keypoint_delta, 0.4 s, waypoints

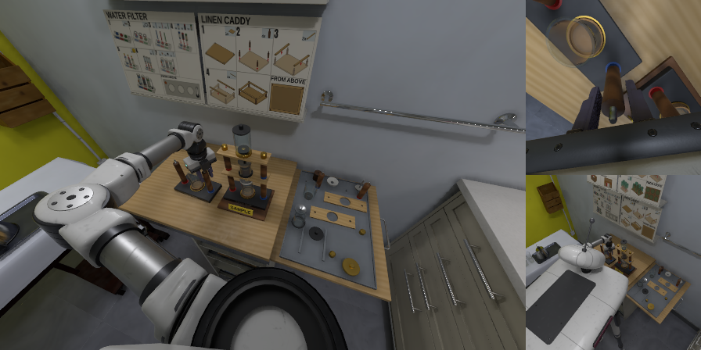R -243 556 509, 0 100 1, 74 0 67, 34. Base. Head 4 47. Camera 673, 0 73 68, 100 0 0

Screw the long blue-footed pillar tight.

R500500500531500481469500515 B500500500 E500500
